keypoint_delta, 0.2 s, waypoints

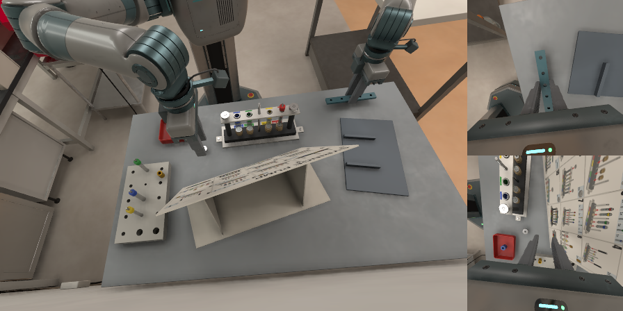R -133 465 279, 0 100 0, 7 0 -100, 34. L 357 623 539, 0 100 0, 7 0 -100, 23. Camera 659, -9 88 46, 99 10 0

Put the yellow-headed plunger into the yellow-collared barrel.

R363509412499501498499501498 L499499500500501510502501489
